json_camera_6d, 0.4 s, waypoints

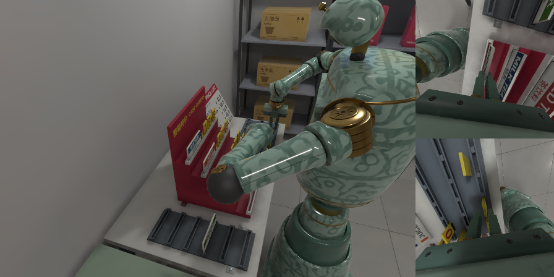R 339 -62 1325, 3 82 58, 95 15 -27, 16. L 176 158 968, 4 81 58, -95 -16 28, 5. Base. Camera 824, -3 -81 -58
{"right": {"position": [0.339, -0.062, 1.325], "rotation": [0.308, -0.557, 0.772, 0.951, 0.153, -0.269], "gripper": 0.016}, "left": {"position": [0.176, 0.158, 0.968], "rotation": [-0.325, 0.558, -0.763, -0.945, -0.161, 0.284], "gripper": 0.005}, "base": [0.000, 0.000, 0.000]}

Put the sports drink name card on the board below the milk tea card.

{"right": {"position": [0.339, -0.062, 1.325], "rotation": [0.307, -0.556, 0.772, 0.951, 0.153, -0.269], "gripper": 0.016}, "left": {"position": [0.176, 0.171, 0.976], "rotation": [-0.333, 0.557, -0.761, -0.942, -0.165, 0.292], "gripper": 0.000}, "base": [0.000, 0.000, 0.000]}
